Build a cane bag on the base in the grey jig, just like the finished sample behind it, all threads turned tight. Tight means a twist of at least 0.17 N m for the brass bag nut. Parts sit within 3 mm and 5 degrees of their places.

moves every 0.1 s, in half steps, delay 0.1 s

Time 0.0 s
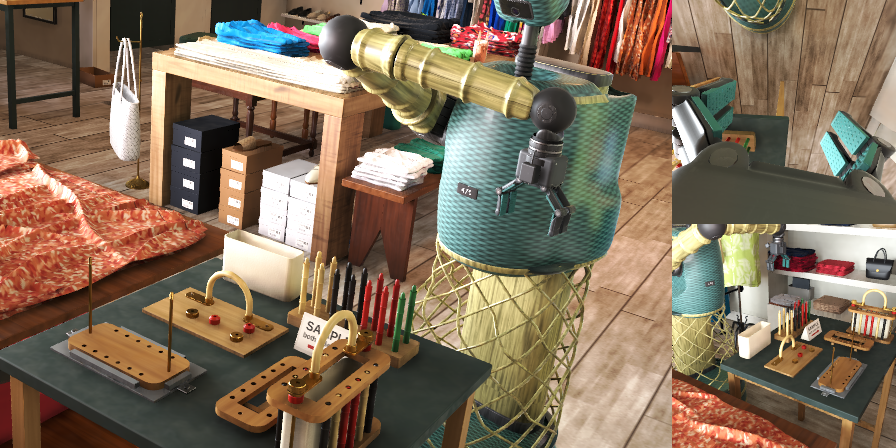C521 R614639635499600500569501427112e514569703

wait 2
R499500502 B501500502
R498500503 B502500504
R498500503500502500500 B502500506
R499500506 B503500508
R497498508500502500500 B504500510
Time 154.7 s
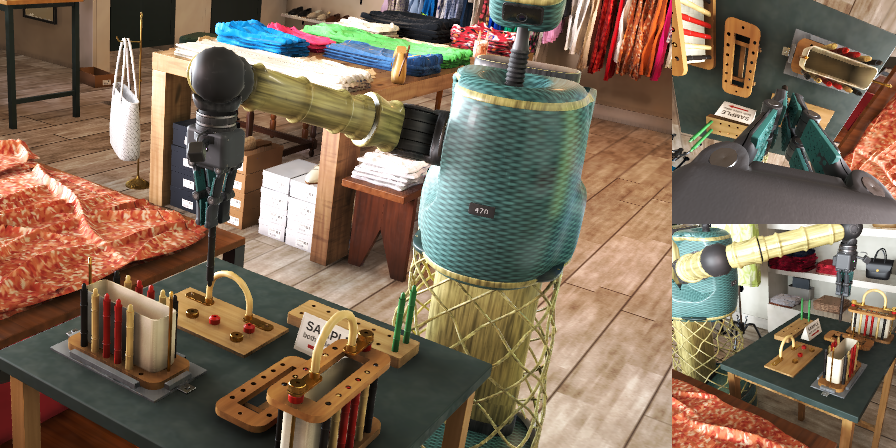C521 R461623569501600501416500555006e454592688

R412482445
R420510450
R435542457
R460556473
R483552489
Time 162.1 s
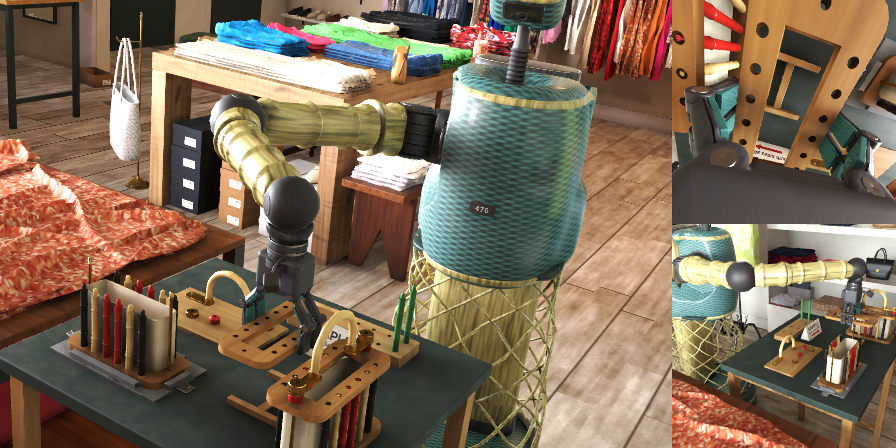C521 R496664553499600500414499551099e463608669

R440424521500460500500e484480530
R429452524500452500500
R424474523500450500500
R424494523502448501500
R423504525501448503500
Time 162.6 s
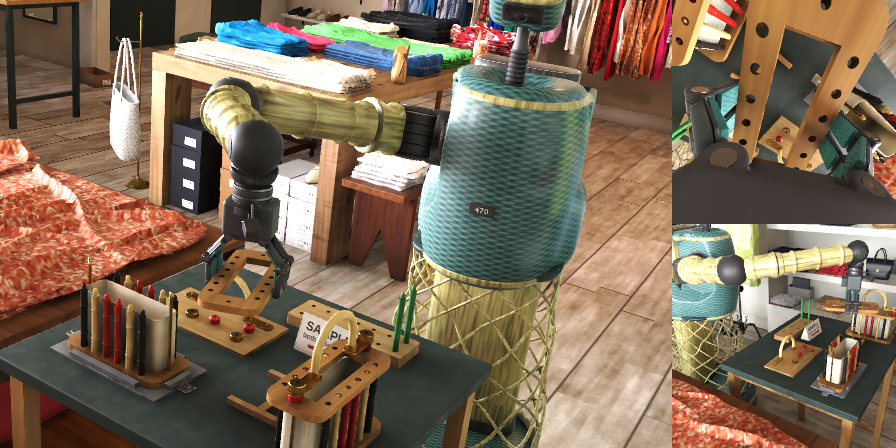C521 R479648558500600500401500515099e458603677

R423508525499448502500
R423508525500448500500
R423508525500448500500
R423510525500450500500
R423508525499450502500e482516524
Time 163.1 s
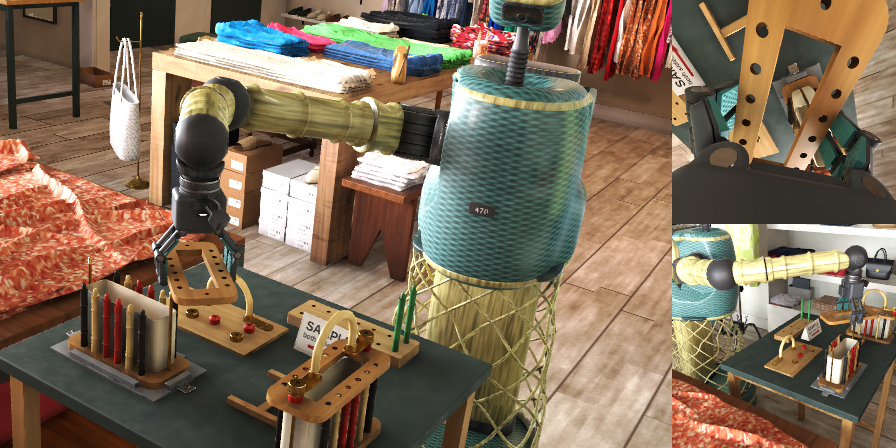C521 R457649565500600500407500464099e453605685

R425508526501448503500
R426508524502448501500
R430506522500452500500
R443504519499462502500
R460504515499472502500
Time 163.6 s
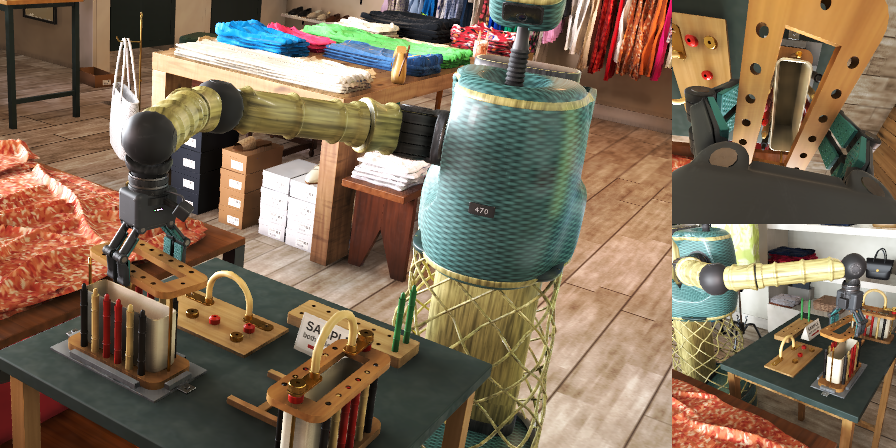C521 R436652571500600501434500425099e449608691

R481502507
R494498501500496500500
hold
hold
hold
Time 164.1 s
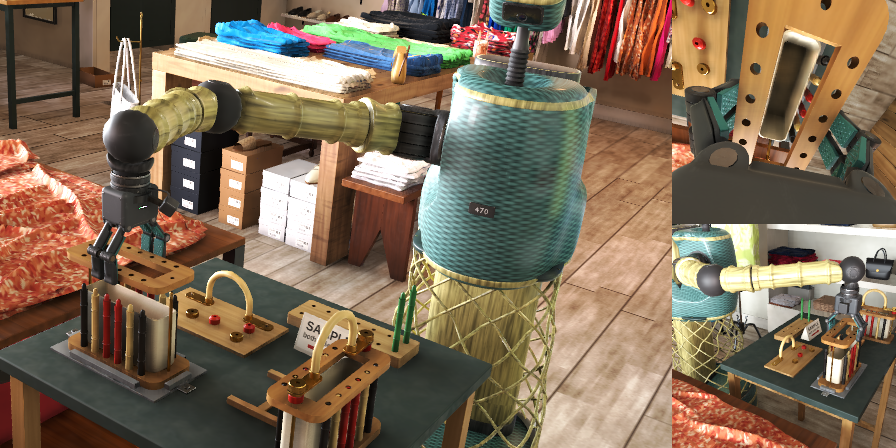C521 R430653573500600500445500417099e448609692

R503500499
R502504501
R502506501
R502508501
R500508500
R500508500
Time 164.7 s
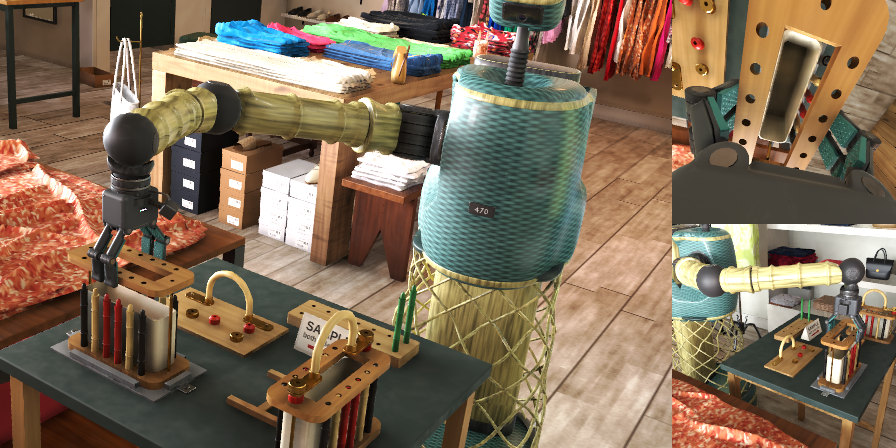C521 R430655573500600500445500417099e448609692

R502508501
R502508501
R502508501
R502508501
R502508501
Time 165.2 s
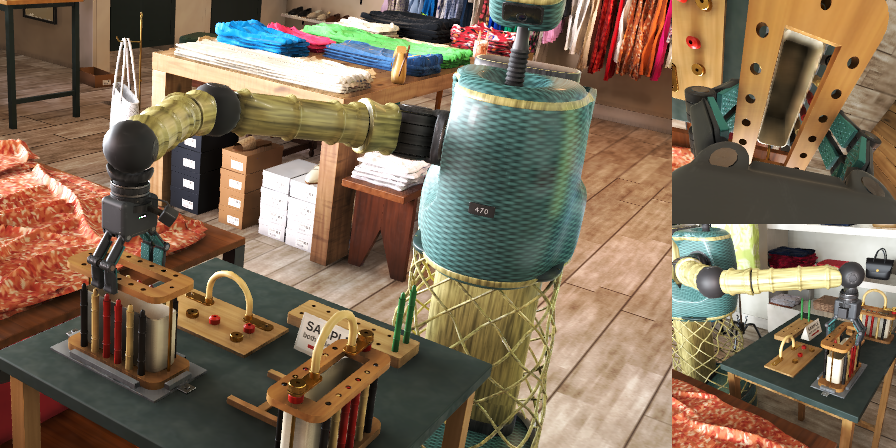C521 R430658573500600500445500417099e448610693

R502508501
R503510499
R503510499
R502508501
R502508501
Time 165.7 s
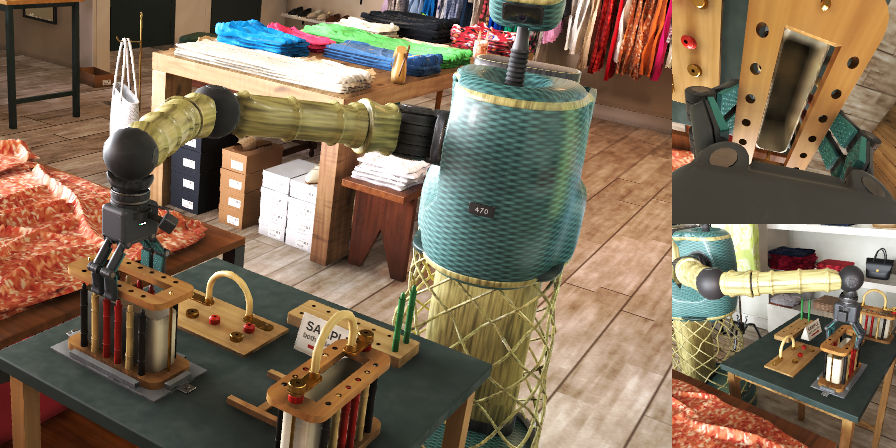C521 R430661573500600500445500417099e447612693

R500510500
R501510498
R503508499
R502508501
R502508501
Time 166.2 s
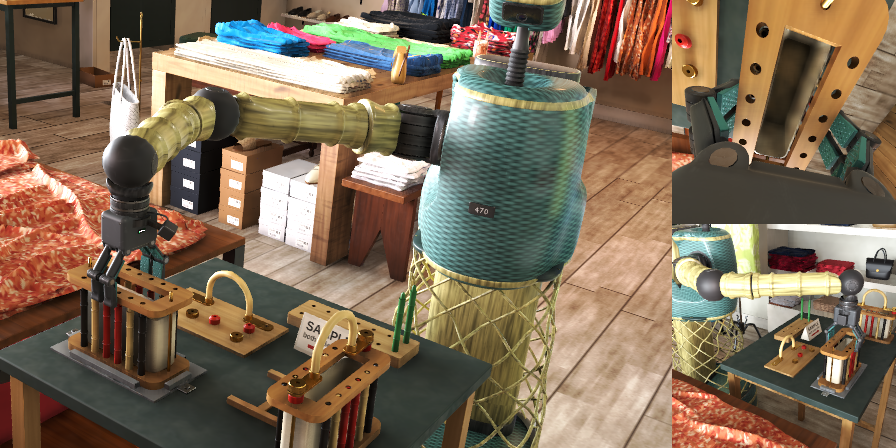C521 R430664573500600500445500417099e447613693

R502508501
R503508499
R503506499
R503504499
hold
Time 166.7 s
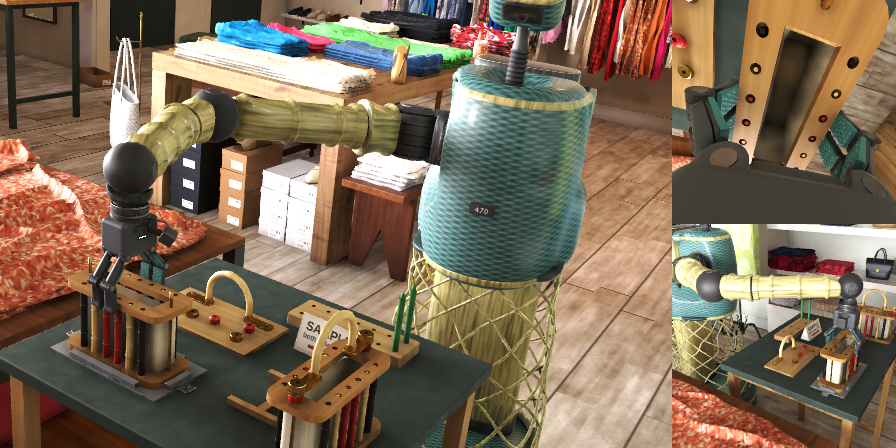C521 R430666574500600500445500417099e447614693

hold
R500498500500500500500
hold
hold
hold
R503500499500500500513
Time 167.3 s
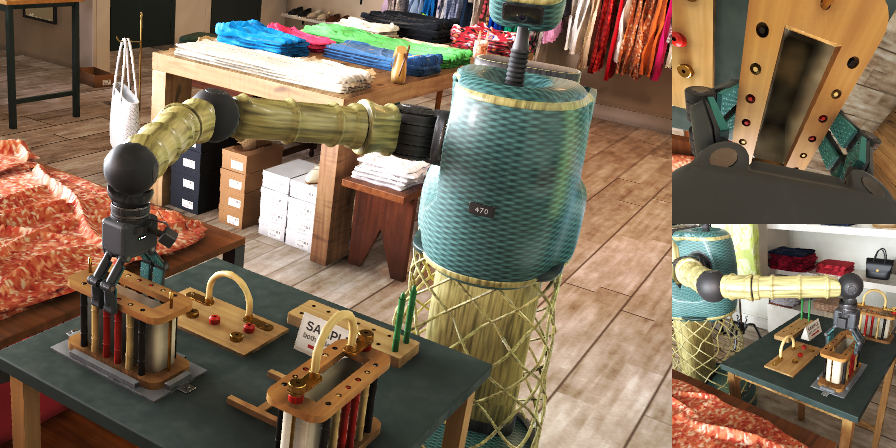C521 R430667573499600501445500416099e447614693

hold
hold
hold
R502496501
R502484501
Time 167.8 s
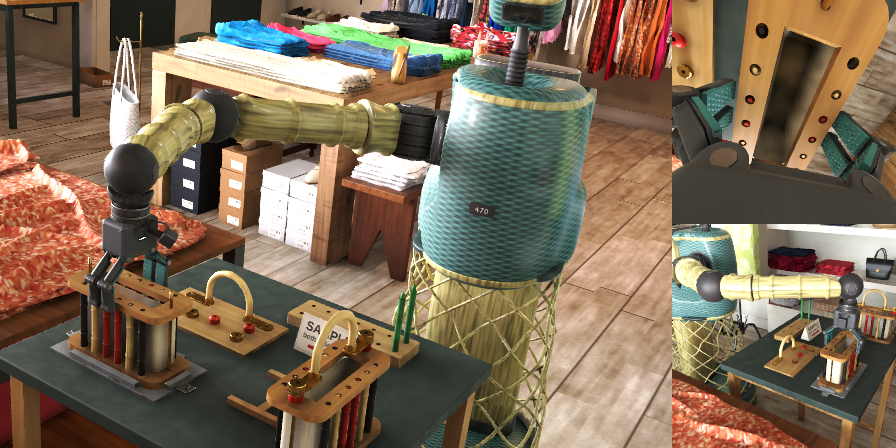C521 R430667573499600501445500416112e447614693

R502468501
R503440499
R506414501500504500460
R529426518500522500460
R556458535500544500460
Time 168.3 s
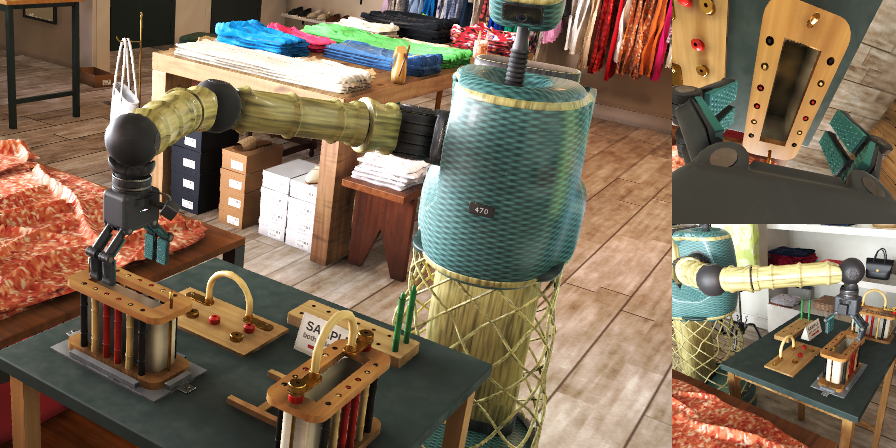C521 R431652574499600500442500419102e448608693

R568494545500558500460
R575520547500564500460
R577530546501566498500e479514548
R579532547501566498500e481518545
R578532549501564498500
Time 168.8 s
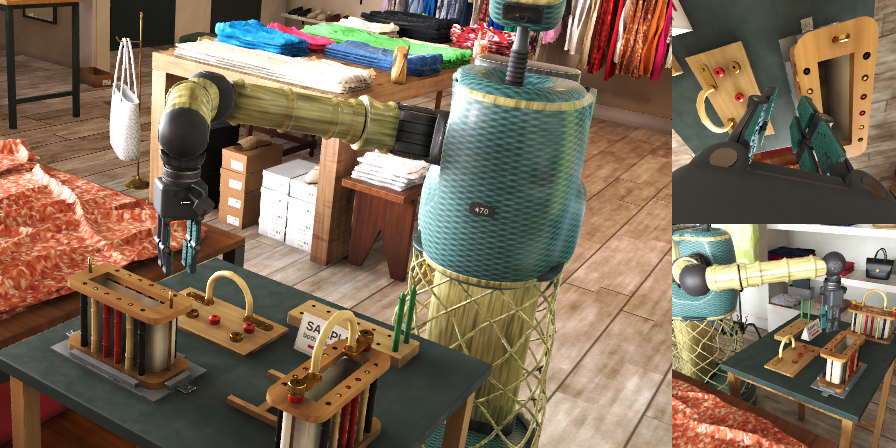C521 R450654586498600500407498463029e443607705

R578532549501564498500
R580532550501566498500
R581534548501566498500
R578536549499564497500e490516527
R575542547499562497500
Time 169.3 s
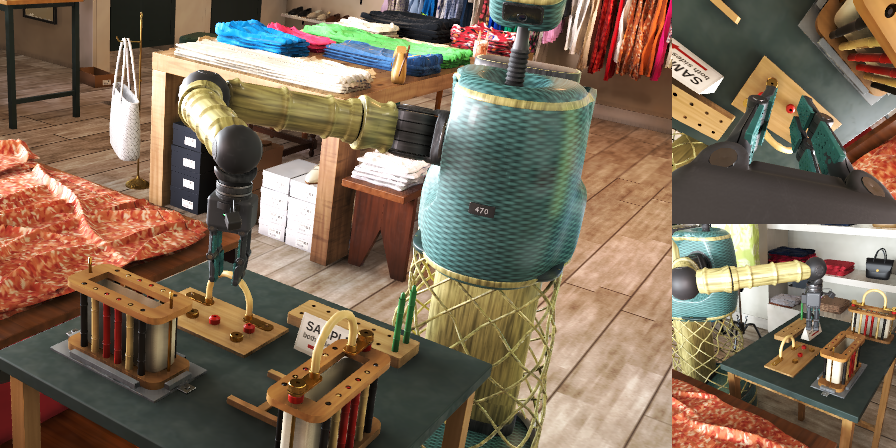C521 R471663599498600500403498523029e439609715

R553566533502544497500
R528590515502522497500
R510586506501510498500
R505564503
R503536502
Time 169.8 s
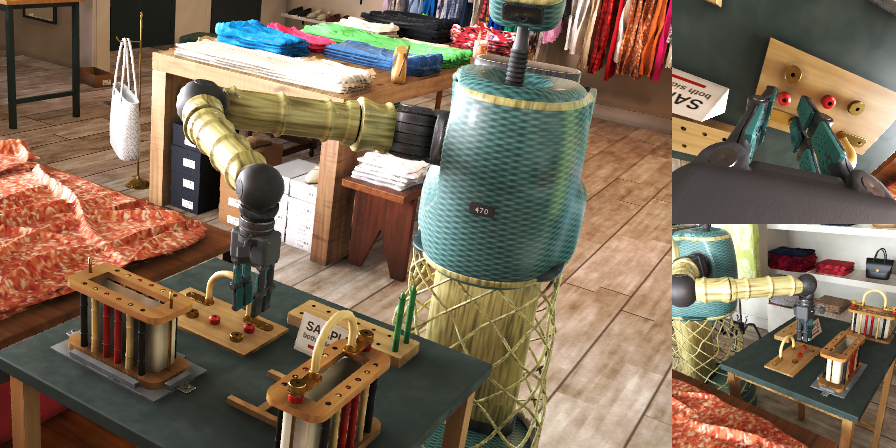C521 R480682606499600500413499549029e438615718

R503514499
hold
R500500500
hold
hold
R502512501e499510502
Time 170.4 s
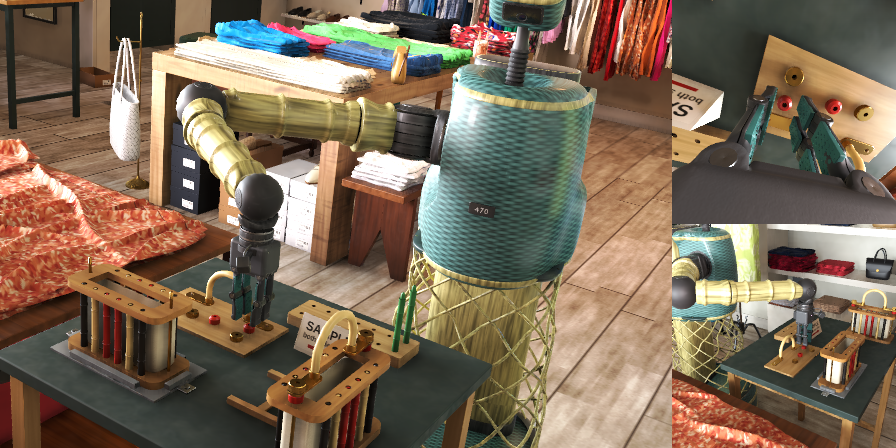C521 R481685606500600500413500549029e438616718

R502526501e499518497
R500528500
R500522500
R502512501
hold
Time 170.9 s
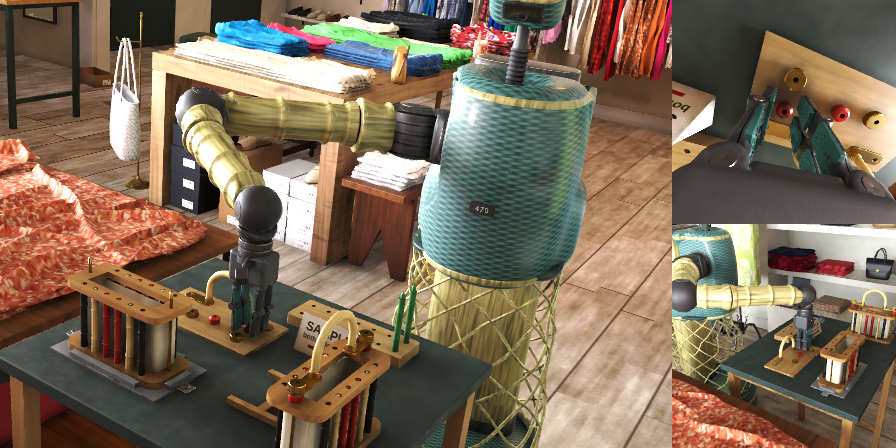C521 R481691606500600500413500549029e437619718

hold
R502500501500500500470
hold
hold
hold
R501490498
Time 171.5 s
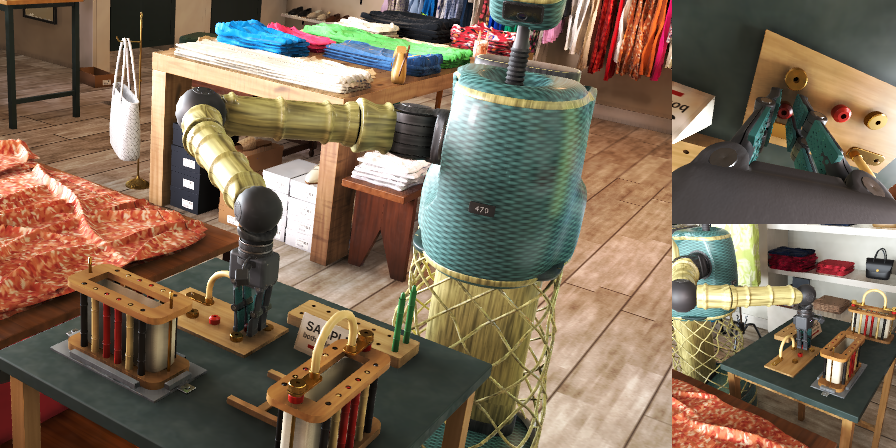C521 R481691606500600500413500549018e437619718

R501476498
R501454498
R500426500
R498408496500498500500
R495402490500494500500e505468496
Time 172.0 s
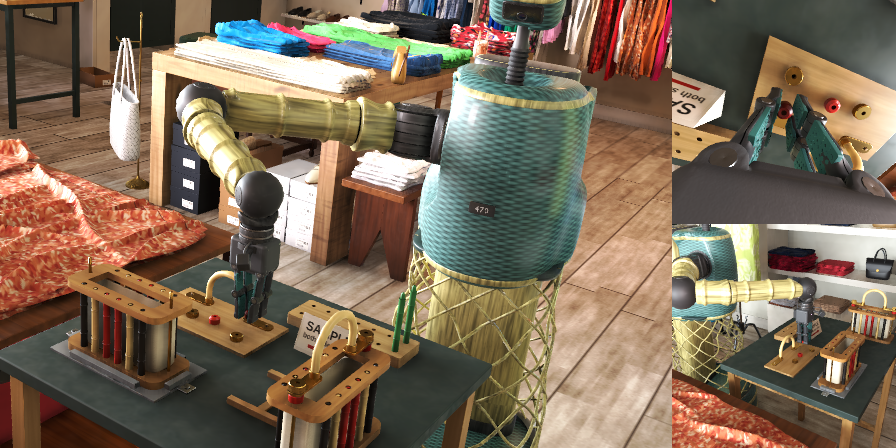C521 R480681606500600500413500549017e437615718

R488404478502490501500e508472484
R479410466502486501500
R470420450500480500500
R461436438500474500500
R453454428502470501500
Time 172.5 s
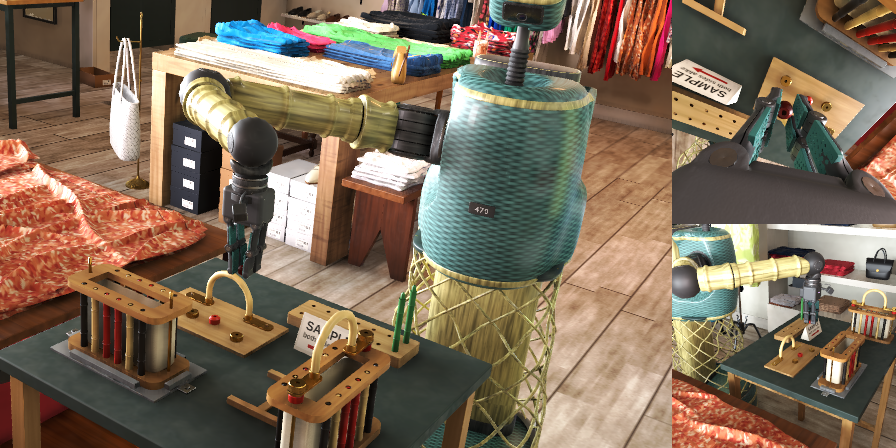C521 R475656598500600500408500539017e440607713

R448470420499468502500e524492439
R448484418498466503500e527498434
R446494417498466503500e530500434
R447498419498466503500
R450500422499468502500
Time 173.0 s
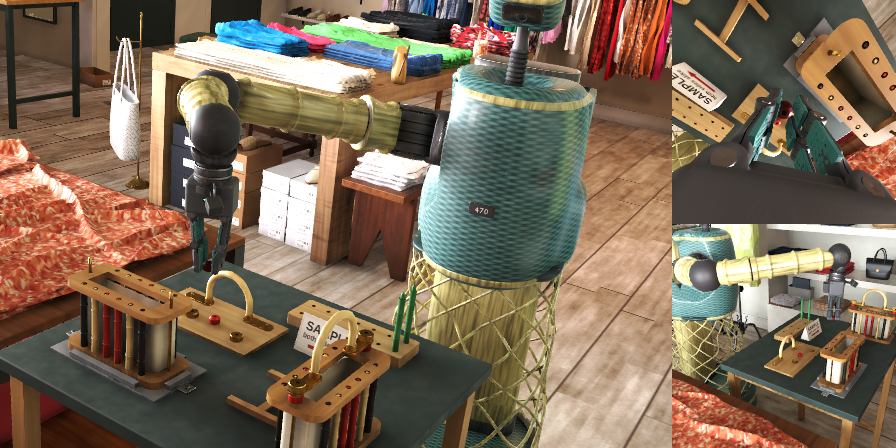C521 R461648576500600501400500509017e447604695

R457500433499472502500
R468502449498478503500
R480502471498486503500
R491500487
R498500496
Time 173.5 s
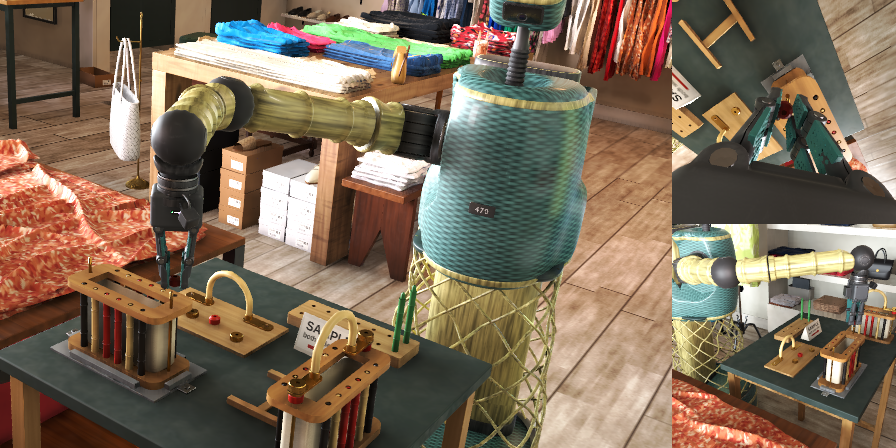C521 R451648561500600501401500486017e456604680

hold
hold
R500502500
R500504500
R501508498
R503510499
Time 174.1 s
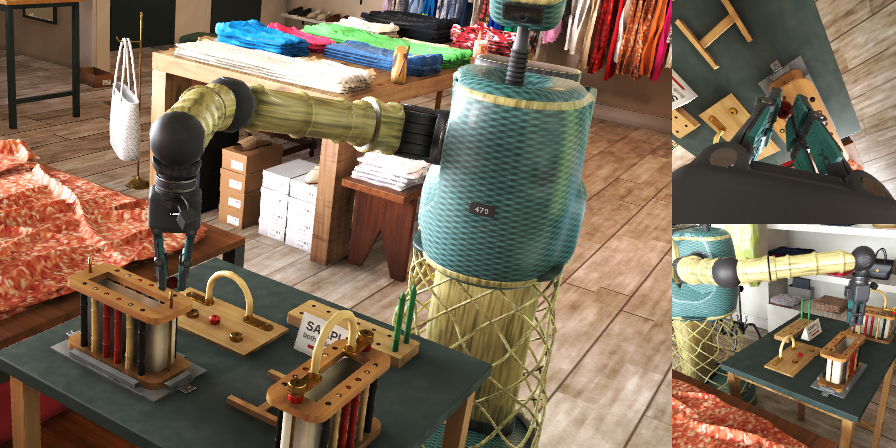C521 R450648560499600501401499485017e456604680

R502510501
R502508501
R500508500
R500510500
R503512499
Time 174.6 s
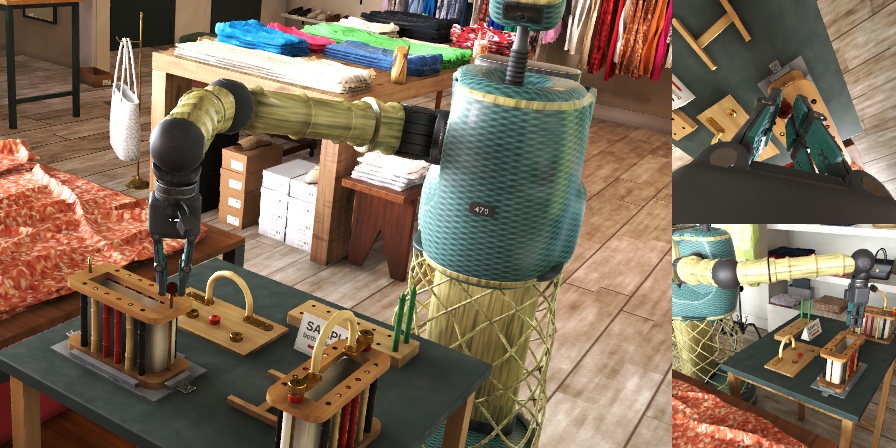C521 R450651560499600501401499485017e456605680

R502510501
R502508501
R503508499
R501510498
R501510498
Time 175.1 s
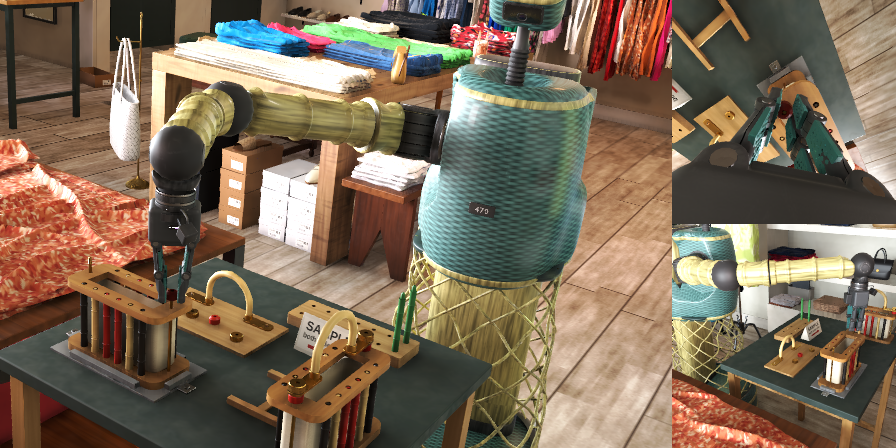C521 R450654560499600501401499485017e455606680

R502510501
R502510501
R502510501
R503508499
R502504501
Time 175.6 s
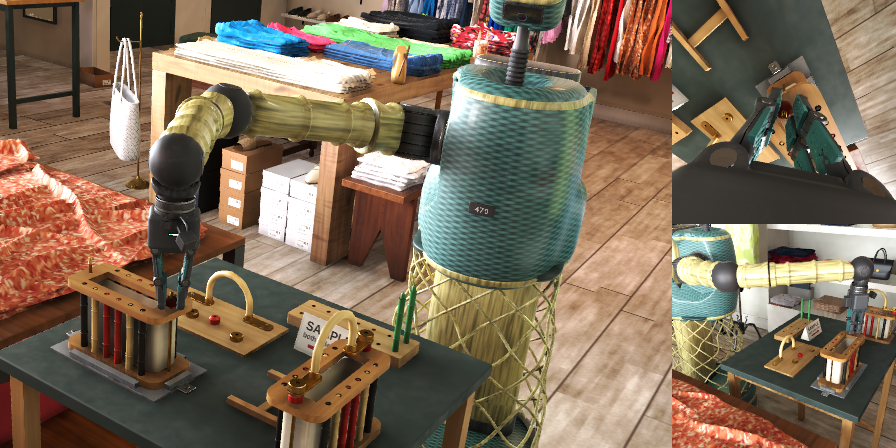C521 R450657560499600501401499485017e455607680

hold
R500500500
hold
R503500499
hold
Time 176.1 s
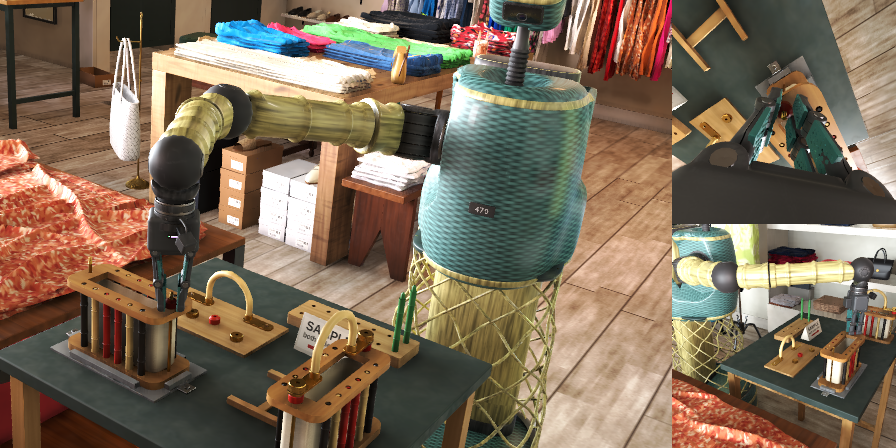C521 R450658560499600501401499485017e455608680

hold
R500500500500500500510
hold
hold
hold
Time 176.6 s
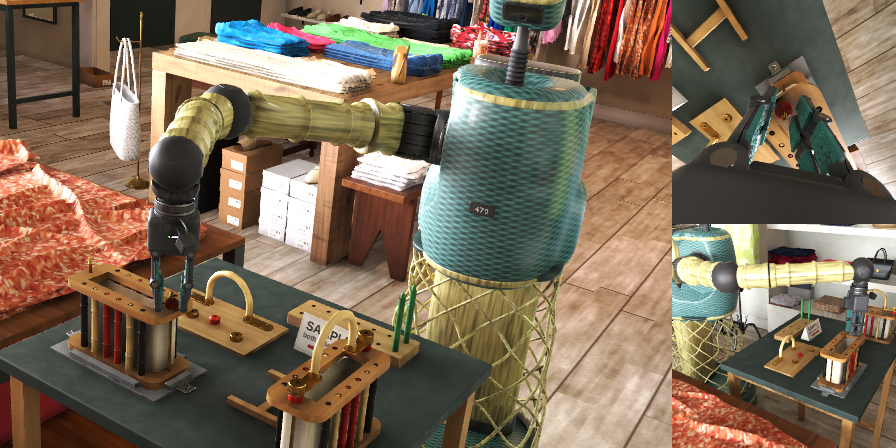C521 R450658560499600501401499485027e455608680

R503496499
R503482499
R502466504
R506446520500502500503
R511442540500504500500e481484538
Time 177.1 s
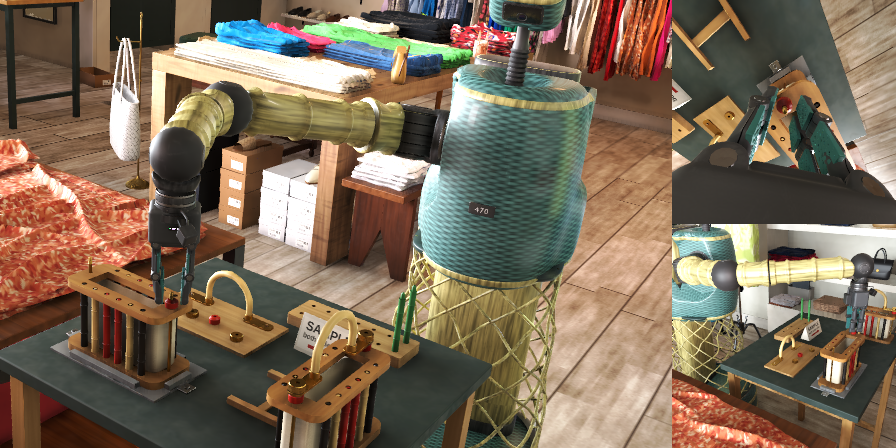C521 R450653561499600501401499486027e455606681

R518478566500506500500
R522526582500508500500
R522550589500508500500
R524554590501508498500
R527552592501510498500
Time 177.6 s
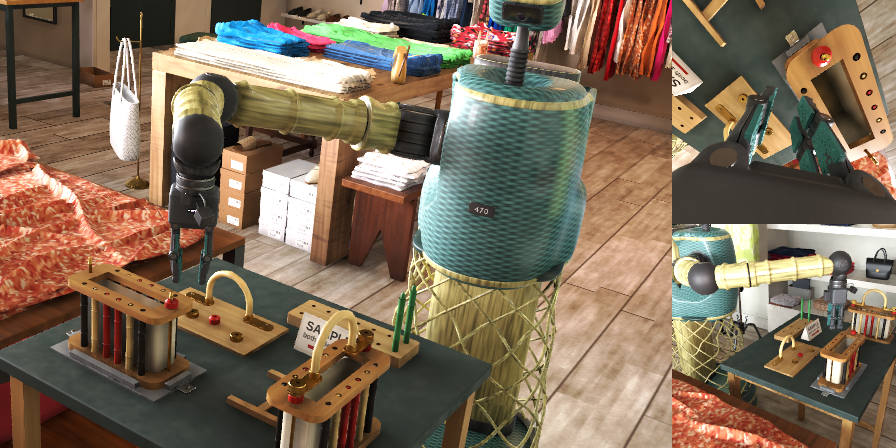C521 R455655581498600500400498492030e445606699

R525554591501510498500
R524556590502510497500e471532584
R522560585502508497500e477532575
R519572571501506498500e482532562
R515578554501506498500e487534546
